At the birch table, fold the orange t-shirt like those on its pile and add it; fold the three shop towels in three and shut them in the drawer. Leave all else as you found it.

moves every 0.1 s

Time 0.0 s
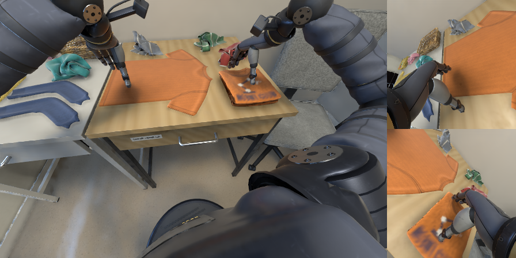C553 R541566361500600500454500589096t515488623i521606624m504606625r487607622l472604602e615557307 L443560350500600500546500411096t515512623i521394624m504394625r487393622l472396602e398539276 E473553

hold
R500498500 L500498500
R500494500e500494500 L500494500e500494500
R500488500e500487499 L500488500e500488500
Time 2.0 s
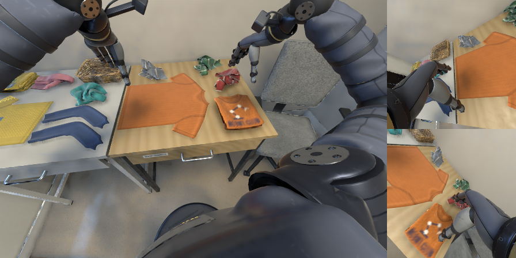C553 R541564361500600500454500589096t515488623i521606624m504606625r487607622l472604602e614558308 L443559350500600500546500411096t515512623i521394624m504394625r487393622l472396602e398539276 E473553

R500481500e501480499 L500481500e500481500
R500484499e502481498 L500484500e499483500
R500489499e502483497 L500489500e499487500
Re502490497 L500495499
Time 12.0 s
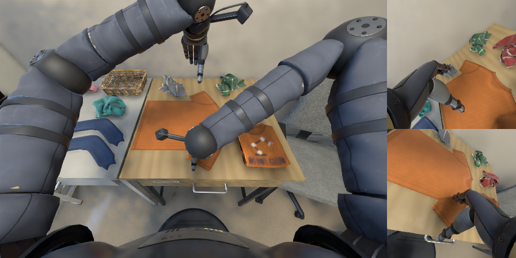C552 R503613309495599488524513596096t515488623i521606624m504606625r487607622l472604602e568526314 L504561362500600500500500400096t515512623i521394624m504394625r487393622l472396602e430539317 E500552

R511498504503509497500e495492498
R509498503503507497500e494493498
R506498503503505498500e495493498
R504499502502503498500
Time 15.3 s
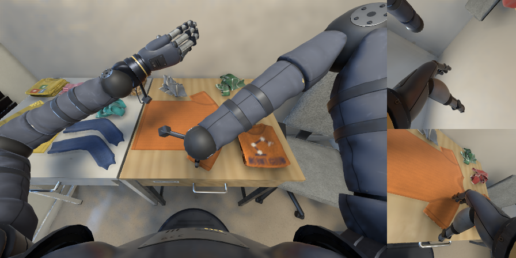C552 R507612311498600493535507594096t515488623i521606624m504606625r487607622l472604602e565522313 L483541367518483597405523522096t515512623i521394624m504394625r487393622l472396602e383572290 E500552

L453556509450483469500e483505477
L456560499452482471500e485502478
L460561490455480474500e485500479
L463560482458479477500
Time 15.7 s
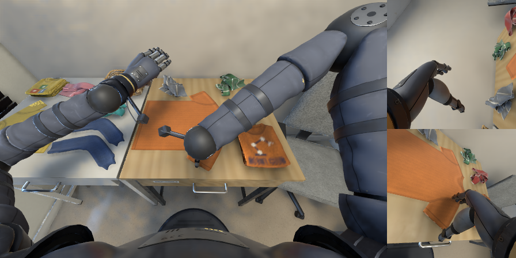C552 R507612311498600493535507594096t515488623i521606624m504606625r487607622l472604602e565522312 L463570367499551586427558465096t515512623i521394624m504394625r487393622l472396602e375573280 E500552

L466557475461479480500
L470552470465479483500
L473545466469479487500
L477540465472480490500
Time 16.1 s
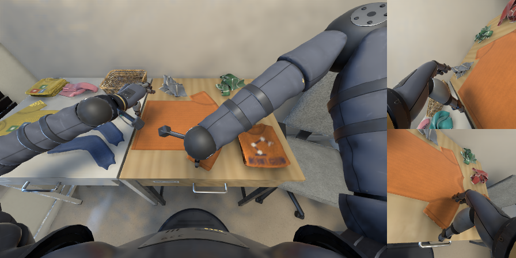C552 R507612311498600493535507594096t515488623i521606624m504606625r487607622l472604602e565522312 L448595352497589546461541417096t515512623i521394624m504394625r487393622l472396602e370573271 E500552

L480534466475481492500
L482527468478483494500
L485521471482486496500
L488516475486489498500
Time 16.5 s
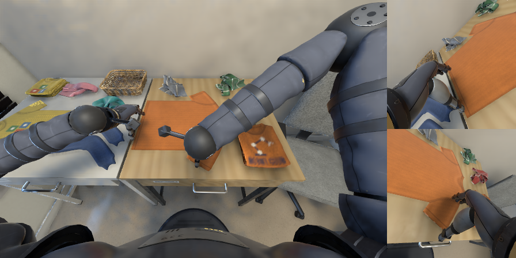C552 R507612311498600493535507594096t515488623i521606624m504606625r487607622l472604602e565522312 L440608337500599513489513401096t515512623i521394624m504394625r487393622l472396602e368572265 E500552

L491512480489491499500
L494508487492494500500
L497504493495497500500
L499501497
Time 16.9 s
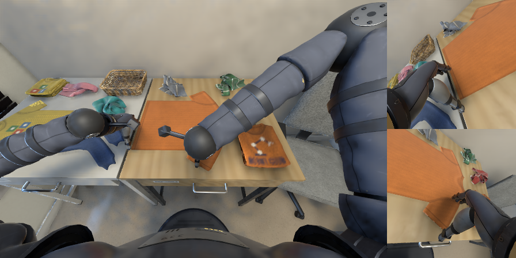C552 R507612311498600493535507594096t515488623i521606624m504606625r487607622l472604602e565522312 L437612329500600500499500400096t515512623i521394624m504394625r487393622l472396602e367571264 E500552

hold
hold
R500501499t500507501i500493501m500492500r500493500l500495503e502505502 L500501500t500493501i500507501m500508500r500508500l500505503
R500503499t500512501i500488501m500488500r500488500l500491505e502509503 L500503500t500489501i500512501m500512500r500512500l500509505
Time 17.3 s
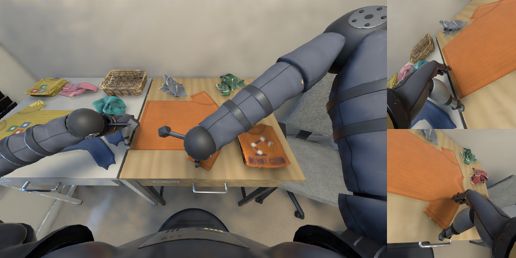C552 R507612311498600493534507594094t515492624i521601625m504602625r488602622l472602604e565523313 L437612329500600500499500400094t515508624i521399625m504398625r488398622l472398604e367571264 E500552

R501504500501501500500t500512501i500486501m500488500r500488500l500491504e502512504 L500504500t500488501i500514501m500512500r500512500l501509504
R501505500t500512500i500489500m500488500r500488500l501490504e502514504 L500505500t500488500i500511500m500512500r500512500l501510504
R500506499t500512500i500489500m500488500r500488500l501492503e501514504 L500505500t500488500i500511500m500512500r500512500l500508503
R500505499501501500500t500512500i500489500m500488500r500488500l500487502e500513504 L500505499t500488500i500511500m500512500r500512500l500513502
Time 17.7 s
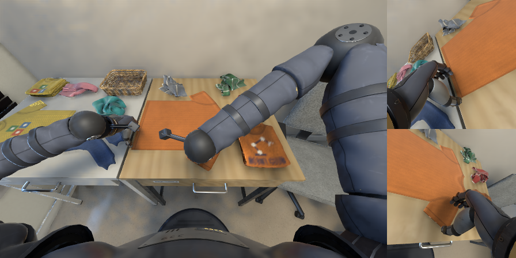C552 R507615311498600494536506593062t515508624i521585626m504586625r488586622l473589609e566529314 L437615329500600500499500400063t515492624i521415626m504414625r488414622l472411609e367572263 E500552

R500505500t500512500i500489500m500488500r500488500l500486501e500513503 L500505499t500488500i500511500m500512500r500512500l500514501
R500506500t500511500i500488500m500488500r500488500e499513502 L500505500t500489500i500512500m500512500r500512500l500511500
R500505500501500499500t500510500i500493500m500489500r500489500l500491499e500509503 L500505500t500490500i500507500m500511500r500510500l500509499
R500505499t500507500i500494500m500495500r500495500l500497500e497506502 L501505500t500492500i500506500m500505500r500505500l500503500
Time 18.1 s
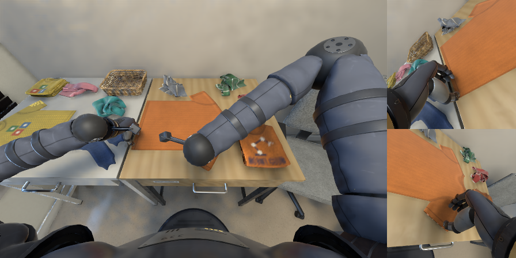C552 R507617311499600496536504593036t515521625i521572626m504571625r488572622l472574609e566534316 L437617329500600500499500400036t515479625i521428626m504429625r488428622l472426609e367572263 E500552

R500506499501501500500t500503500m500497500r500497500l500496500 L500505499500499500500t500498500m500503500r500503500l500503500
R501505499t500499500 L500505499t500501500
R501505499501500500500t500505499i500496499m500497499 L500505500t500496499i500504499m500503499
R500505500501500500500t500502500i500499500m500499500 L501505500t500498500i500501500m500501500
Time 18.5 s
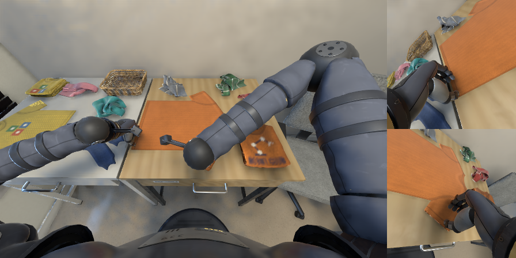C552 R507619310499600497537503593029t515524624i521568625m504569625r488570622l472572609e565536316 L437619329500600500500500400030t515476624i521432625m504431625r488430622l472428609e367573263 E500552

R500505500501501499500t500501500 L500506499t500496500i500502500m500501500
R501505499 L500506500t500501500i500499500m500499500
R500505499 L500505500t500501500i500499500m500499500
R500505500501500500500 L501505500
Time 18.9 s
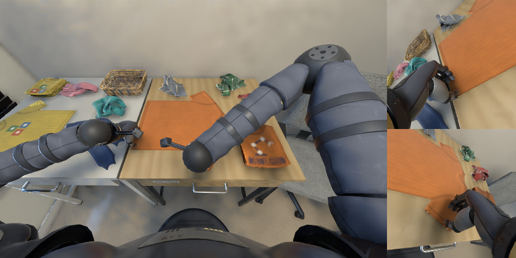C552 R507622310499600498538502593030t515524624i521569626m504569625r488570622l472572609e563537317 L437622329500600500500500400030t515476624i521431625m504431625r488430622l472428609e367574262 E500552

R500506500501501500500 L500505500
R500506499501501500500 L500505499
R500504499 L500504499
R500502500 L500503500
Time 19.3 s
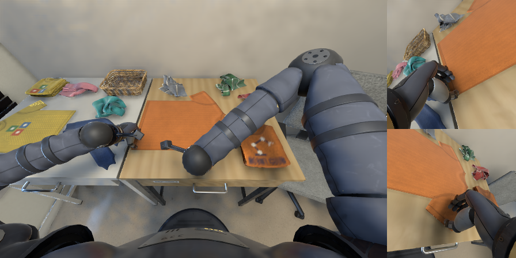C552 R507624310500600500538501592030t515524624i521569626m504569625r488570622l472572609e562539317 L437624329500600500500500400030t515476624i521431625m504431625r488430622l472428609e367575262 E500552

R501501500
hold
R500500500
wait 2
R500503500 L500503500
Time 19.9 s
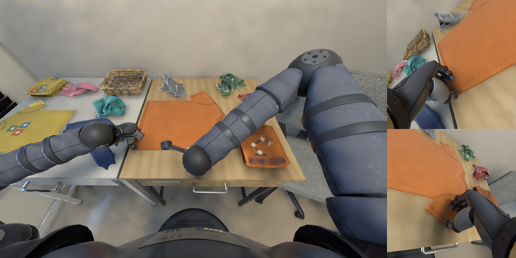C552 R507624310499600500538501592030t515524624i521569626m504569625r488570622l472572609e562540317 L437624329500600500500500400030t515476624i521431625m504431625r488430622l472428609e367575262 E500552

R500506500 L500506500
R500507500 L500507500
R500506499 L500507500
R500505499 L500506499
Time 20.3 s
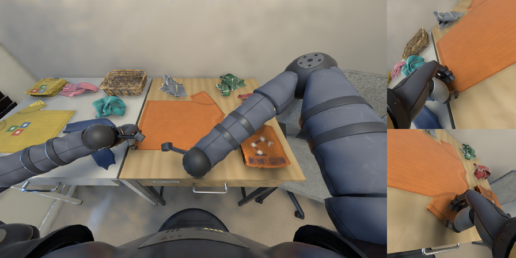C552 R507627310499600500539501592030t515524624i521569626m504569625r488570622l472572609e561542318 L437627329500600500500500400030t515476624i521431625m504431625r488430622l472428609e368576262 E500552

R500503500 L500504499
L500503500
R500501500 L500503500
L500503500
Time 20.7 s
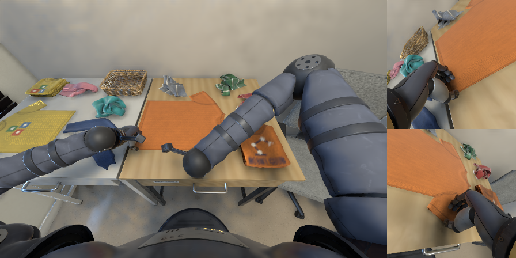C552 R507628310500600500538501592030t515524624i521569626m504569625r488570622l472572609e561542318 L437629329500600500500500400030t515476624i521431625m504431625r488430622l472428609e368577261 E500552

R500502500 L500503500
R500502500 L500504500
R500502500
R500503500
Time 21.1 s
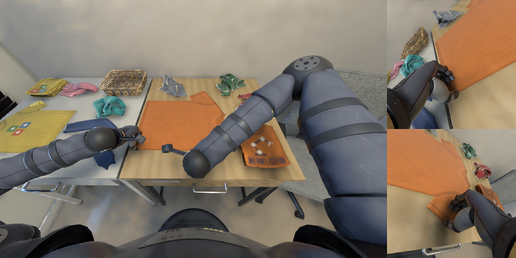C552 R507628310499600500538500592030t515524624i521569626m504569625r488570622l472572609e561543318 L437629329500600501500501400029t515476624i521432625m504431625r488430622l472428609e368577261 E500552

Li500498500m500499501
R500502500
Rm500501500
hold
Li500498501
Rt500504500i500495500m500496500r500496500l500496500 Lt500496500i500501501m500503501r500504500l500504500
R501502501i500494500r500495500l500495500 L500503501i500503500m500504500r500505500l500505500
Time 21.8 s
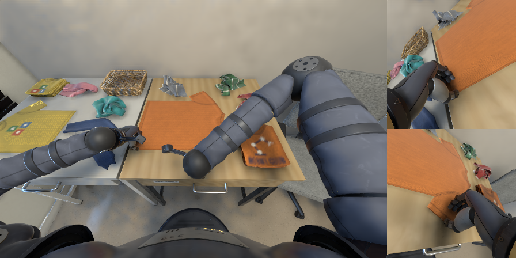C552 R507629310499600500538500592027t515526624i521567626m504568625r488568622l472570609e561543318 L437629329500600501500501400027t515474624i521432625m504433625r488432622l472430609e368577262 E500552

R501503502t500505500i500494500m500495500r500495500l500495500 L500504502t500495500i500504500m500505500r500505500l500505500
R501503503t500504500i500493499m500495500r500495500l500494500 L500504502t500496500i500505500m500505500r500505500l500506500
R501502503t500504500i500493499m500496500r500495500l500494500 L500503501t500496500m500504500r500505500l500506500
R501502503t500504500i500494500m500495500r500495500l500494500 L500504501t500496500i500504500m500504500r500505500l500506500
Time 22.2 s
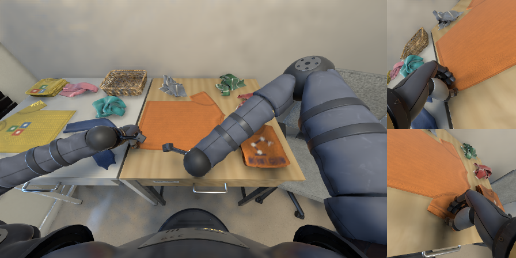C552 R508629311499600500538500592016t515530624i521559625m504562625r488561622l472562609e562543318 L437629330500600501500501400017t515469624i521437625m504438625r488439622l472437609e368577262 E500552

R501503503t500505500i500495500m500496500r500495500l500494500 L500504502t500496500i500505500m500504500r500505500l500506500
R502503503t500505500i500495500m500496500r500495500l500494500 L500504502t500496500m500504500r500505500l500506500
Rt501505500i500494500m500496500r500494500l501494500 L500504502t500496500i500504500m500504500r500505500l501506500
R502502503t500506500i500495500m500496500r500494500l501494500 L500504502t500496500i500505500m500504500r500506500l501506500
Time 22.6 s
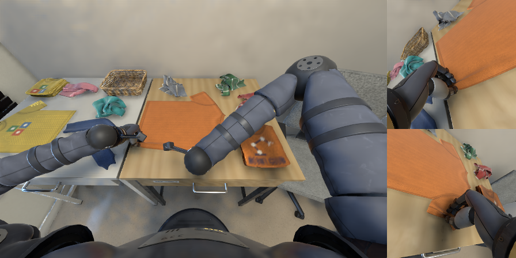C552 R508629312499600500538500592006t515534625i521554626m504556625r488555622l472555610e562543318 L437629332500600501500501400007t516465624i521442625m504443625r488445622l472445610e368578263 E500552

R502503503t500506499i500494499m500496500r500494500l500494500 L500504501t500495500m500504500r500506500l500506500
R501503502t500506499i500494498m500496500r500494500l500495500 L500504500t499495500i500505500m500504500r500506500l500505500
Rt501502499m500495500r500495500 Lt499495500i500505500m500504500r500505500
Rm500495500 Lt499494500i500506500m500505501
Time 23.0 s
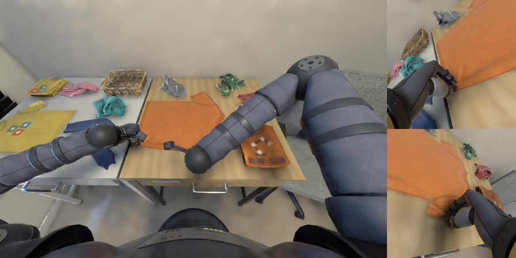C552 R508629313499600500538500592001t514535625i521550625m504552626r487548622l472549610e563543318 L437629332500600501500501400001t515462625i521446626m504447625r487452622l472451610e368578263 E500552

Ri500496499m500495500 Lt500492499i500502499m500505500
Rt501508498i499498499m500499499 Lt500496499i500500499m500506500
R500502500t503523492i499491496m500496497 Lt501482493i500511496m500504497
Rt504535484i498484492m501492495 L500504499t503468485i499519493m501507495
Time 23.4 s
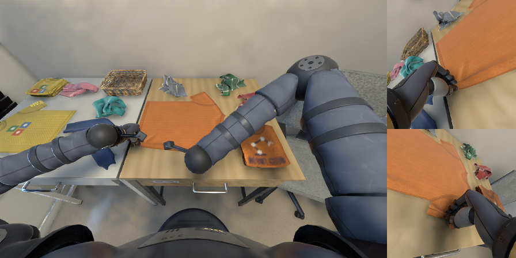C552 R508629313499600500538501592000t515537624i522550625m504550625r487547622l472549610e563543318 L437629332500600501500501400000t516462626i521447626m504450625r487453622l472451610e368578263 E500552

Rt505538480i498480490m501490495 Lt505458477i498524489m501510493
Lm501510495
hold
R501502500
Ri498478490
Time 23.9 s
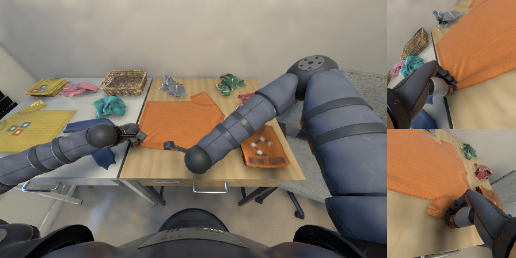C552 R508629313499600500538500592000t515538624i520551626m504550625r488547622l472549610e563543318 L437629332500600500500500400000t515461625i520447626m504451625r487453622l472451610e369578263 E500552

hold
Rm501489494
Rt505537480i497478489
hold
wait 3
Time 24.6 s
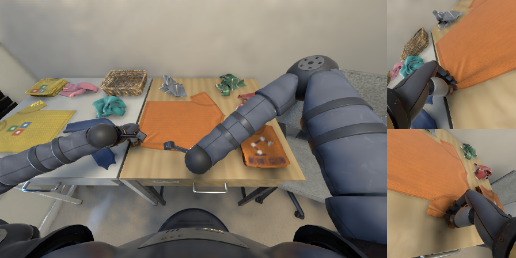C552 R508629313499600500538500592000t515539624i522551626m505550625r488547622l472549610e563543318 L437629332500600500500500400000t515461625i520447626m504451625r487453622l472451610e368578263 E500552

R500497501499499500500e503501499 L500501500
R500491502499497500500e511500499 L500499501498501500500
R501484505498494500500e518498497 L500496502497501500500
R501479508497493501500 L500492503496500500500
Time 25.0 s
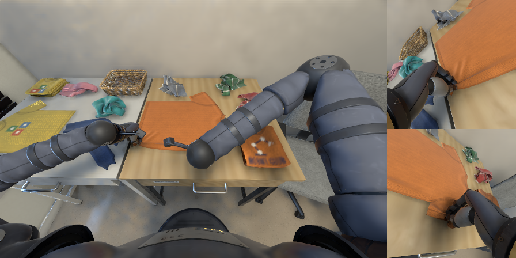C552 R509623314499600497532503595000t515539624i522551626m505550625r488547622l472549610e568542317 L437627332500600497499497400000t516461625i521447626m504451625r487453622l472451610e369577263 E500552

R501478510497493501500 L500490504496500501500i498524489
R500479512497492501500 L500491504496500500500
R500481515497493501500 L500492505497500500500
R500483517497494501500 L500492506497500500500
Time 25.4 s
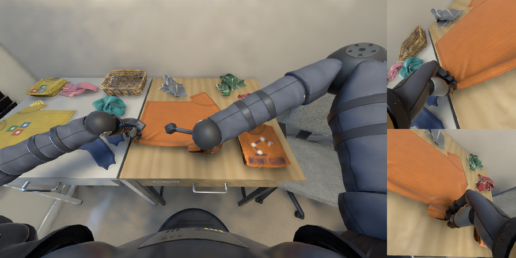C552 R509614320498600492522508597000t515539624i522551626m505550625r488547622l472549610e577536314 L437623334500600492499492400000t516460625i522446627m504452624r487453622l472451610e370577267 E500552

R500485519497494501500 L500493506497500500500i497525488
R501487521497493500500 L500494507497500500500
R501489522497493500500 L500495507497500500500
R500491523497494501500e509494495 L501495507497500500500
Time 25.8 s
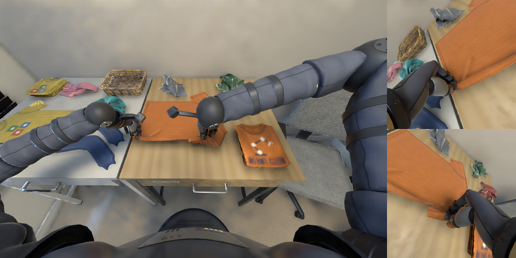C552 R509609329499599487512513598000t515539624i522551626m505550625r488547622l472549610e583533311 L437621337500599487499487401000t516460625i521446627m504452624r487453622l472451610e371577270 E500552

R500493524497495501500 L500496508497500500500
R501494524498494500500 L500497508497500500500
R501497524498494500500 L500498508497500500500
R500499524497494500500 L500499508497500501500
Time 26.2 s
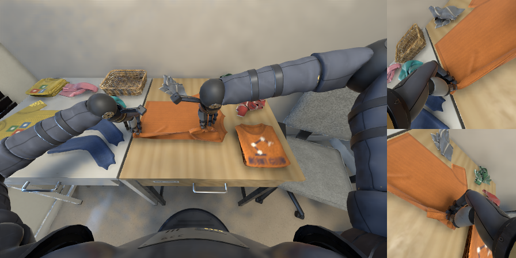C552 R509607340500599483503517598000t515539624i522551626m505550625r488547622l472549610e585532310 L437619340500598482499482402000t516460625i521446627m504452624r487453622l472451610e373577274 E500552

R500501524497494500500 L501500508497500500500t504460478
R500503524498494500500 L500501508498500500500
R500504523498494500500 L499501508498500500500
R500505523497494500500e495505503 L500501508497500500500
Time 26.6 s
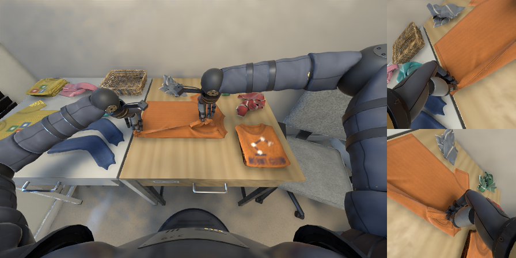C552 R509608350502598478493522597000t515539624i522551626m505550625r488547622l472549610e585535311 L437620344500598478499478402000t516459625i521446627m504452624r487453622l472451610e376578277 E500552

R500507523497494500500e495505503 L500502508497500500500
R500510523497493500500 L500504507497500500500
R500513521497493500500 L501505506497500500500
R500515519498494500500 L500505506497500500500
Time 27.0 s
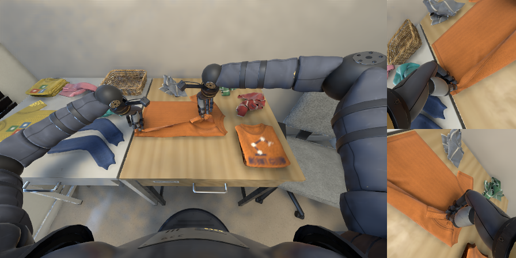C552 R509613360505596474484527595000t515539624i522551626m505550625r488547622l472549610e581539313 L437621347500596473499473404000t516459625i521446627m504452624r487453622l472451610e378579281 E500552

R500517516497493499500 L500506506497500500500
R499519513497492499500 L500508505497500500500
R499521511497492499500 L500509504496500501500
R500522508497493499500 L500509503496500500500
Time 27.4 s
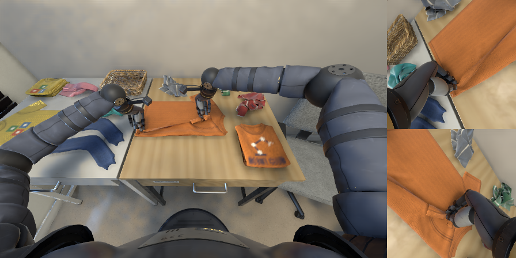C552 R509622365510595469473532591000t515539624i522551626m505550625r488547622l472549610e577546315 L437625349499595468499468405000t516459625i521446627m504452624r487453622l472451610e381580283 E500552

R500518505498495500500 L500507502497500500500
R500513502499496500500 L500505500
R500506501 L500502500
R500502500e497498501 L500501500
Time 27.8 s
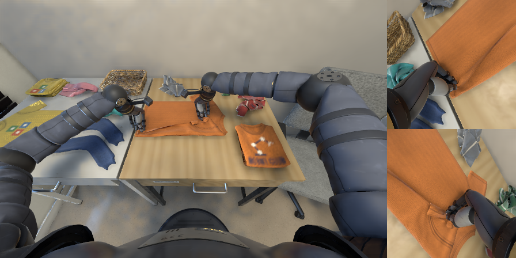C552 R509626367511594468469534589000t515539624i522551626m505550625r488547622l472549610e575550316 L437627349499594466499466406000t516459625i521446627m504452624r487453622l472451610e382581284 E500552

hold
hold
hold
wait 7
R500500501t504532484i497482491m500492496r500502500l499502500 L500500501t504465481i498522490m501506496r500498500l499498500
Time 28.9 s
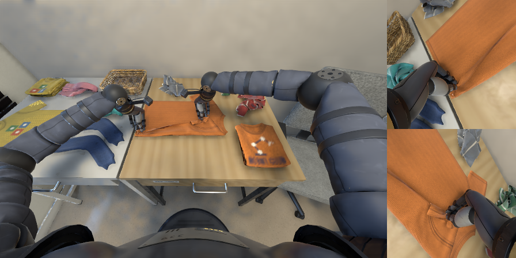C552 R509626367511594468469534589000t515539624i522551626m505550625r488547622l472549610e575549316 L437626349499594466499466406000t516459625i521446627m504452624r487453622l472451610e382581284 E500552

R500500502t502513494i499498498m499504499r500508500l499507501 L500500502t501485493i499506497m500494500r500492500l498490501
R499499502t500490500i499515500m499518501r499524502l499519501 L500499502t499511499i500488500m500485501r499481502l499480501
R499499502t499481501i500520500m499522501r499523500l500521500 L500499503t499521500i500484500m500482501r500480500l501479500
R499499502t500477502i499520499m500519500r500517499l501515499 L500499503t499524500i500482499m500485500r501487499
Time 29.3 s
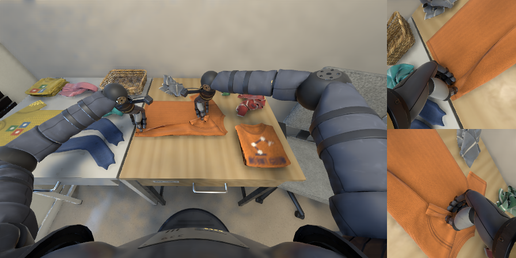C552 R509626368511594468469534589025t515528624i522567626m504569626r487570623l471569610e574549316 L437626350499594466499466406022t515472624i521434627m504436625r487434623l472430610e382581285 E500552

R499499502t500487501i499511500m500508500r501506498 L500499502t500514500i500490498m500488500r501492498l502493499
R499499503t500496500i499503500m500501500l501505499 L500499502t500504500i500495499m500494500r500495500l501497499
R499500503 L500499503l500498499
R499500502t500501500i500499500 L500499503t500499500i500500501
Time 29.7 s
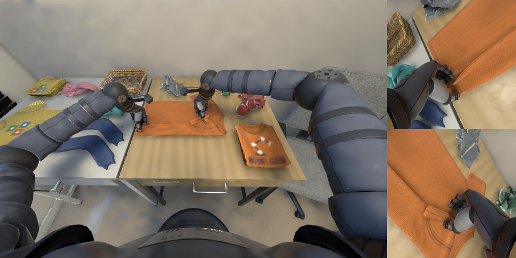C552 R508626369511594468469534589037t515520624i521573626m504573626r488573621l472575609e573550316 L437626351499594466499466406038t515480624i521427625m504428625r488427622l473425609e383581285 E500552

R499499502 L501499503i500501500r500499500
R499499502
R500499502 L500500502
R500499503 L500499503
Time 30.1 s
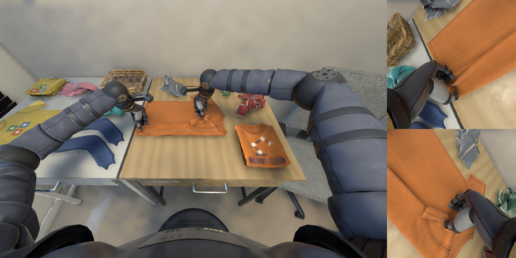C552 R508625370511594468469533589037t515521624i521573626m504573626r488573621l473575609e573550317 L437626352499594466499466406037t515479624i521428625m504428625r488427622l472425609e383581286 E500552

L500499503
R499500501
R500500500
hold
hold
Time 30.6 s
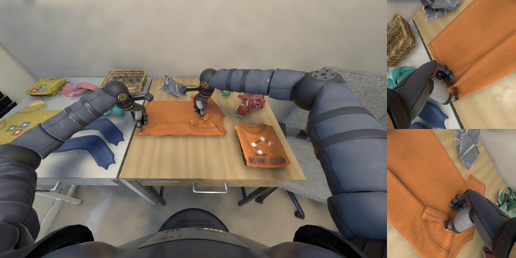C552 R508625370511594468469534589037t515521624i521573626m504573626r488573621l473575609e572550317 L437625353499594466499466406037t515479624i521428625m504428625r488427622l472425609e384581287 E500552

R501500500503500501500 L500498500t500496500i500504500m500504500r500505500l500505500
R501500499506500502500 L500497500501500500500
R501500497510500503500 L501495500503500500500t500496500m500504500
R500499497513500504500 L501495500504500500500t500492499i500503500m500501500r500505500l500504500
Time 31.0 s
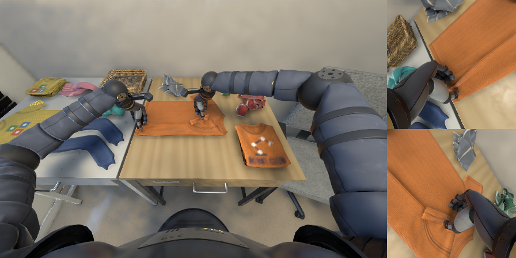C552 R508625370509597477468525592037t515521624i521573626m504573626r488573621l473575609e576549316 L438624353499595468499468405029t515475624i521431625m504431625r488431622l472430609e383581286 E500552

R500499497513500505500 L500494501505500500500t500499500i500501500m500501500r500500499l500500501
R501501497513499505500 L500494501505500500500t500494499i500504499m500502500r500505500l500505500
R501501497514499505500e515500495 L500495502504500500500t500503500i500499500m500500501r500498500l500498500
R500501497514500506500 L500495502504500500500
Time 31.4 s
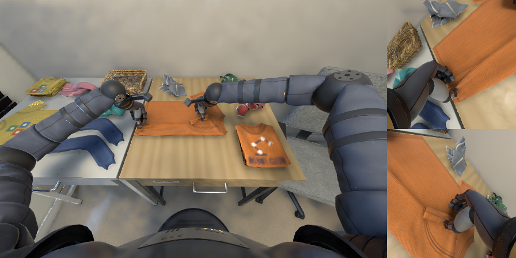C552 R508626370502600498466502594037t515521624i521573626m504573626r488573621l473575609e583549313 L438622354500597475499475403022t515471623i521434625m504433625r488435622l472433609e382580285 E500552

R500500498512500505500 L500494503504500500500t500503501m500499500
R500500499510500504500 L500493503504500500500t500501501
R498500505507501503500 L500491506505500500500
R496501510503502501500 L500490508505500500500
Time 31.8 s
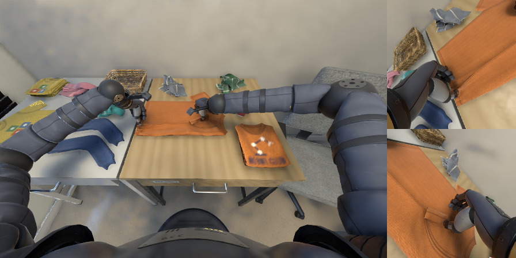C552 R507626371495599514467485593037t515521624i521573626m504573626r488573621l473575609e587553312 L437619356499598481499481402027t515474624i521432625m504432625r488432622l472429609e381580284 E500552

R495500513501502500500 L500491509504500499500
R495500514501502500500 L500493509503500499500
R494500513 L500494508503500500500e501496503
R495500513501502501500 L500495508503500500500e500496502
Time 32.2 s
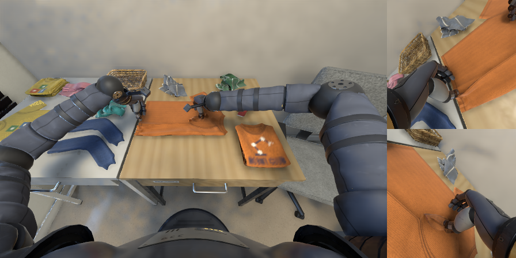C552 R505626377496599515470484594037t515521624i521573626m504573626r488573621l473575609e583554313 L438616360500599487499487401027t515474625i521432625m504432625r488432622l472429609e381578285 E500552

R495500514501503501500 L500495508503500500500
R495500514501503500500 L500496508503500500500
R494500513501503500500e487499504 L500496509503500500500
R495500513500503500500 L500496509503500500500
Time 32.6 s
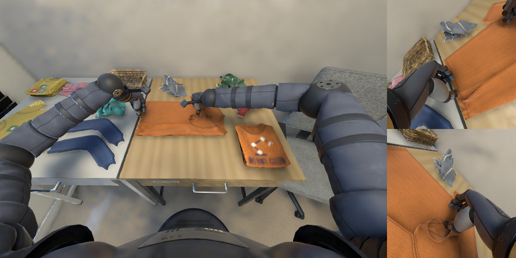C552 R502626383495599516474483595037t515521624i521573626m504573626r488573621l473575609e578555315 L438614364500600491499491400027t515474625i521432625m504432625r488432622l472429609e382578286 E500552

R497498513499503500500 L500496510504500500500
R499495512499504500500 L500497512504500500500
R499492510499504499500 L500497512503500500500
R500489509499503499500 L501498511502500500500
